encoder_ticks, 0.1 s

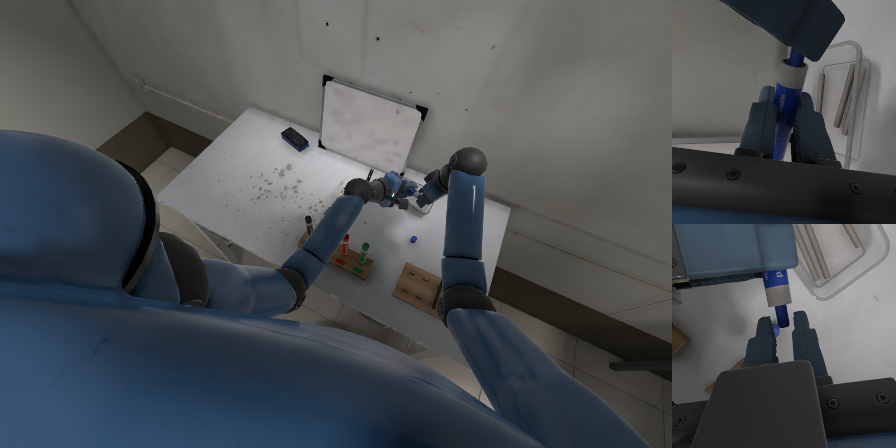R joints -15 31 78 9 -98 -38, 623 -35 918, 14 20 -97, 82 -57 0, 19. L joints -9 12 83 40 -45 55, 659 17 904, 68 -57 -46, -47 14 -87, 19. Torso joints 695. Base. Camera 91 26 1603, 45 19 -87, 40 -92 0
1878,2396,2941,2152,934,1615,19,1940,2190,2995,2505,1540,2673,19,695,0,0,2048

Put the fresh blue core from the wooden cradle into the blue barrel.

1879,2395,2943,2153,934,1615,26,1940,2190,2995,2505,1540,2673,0,695,0,0,2048
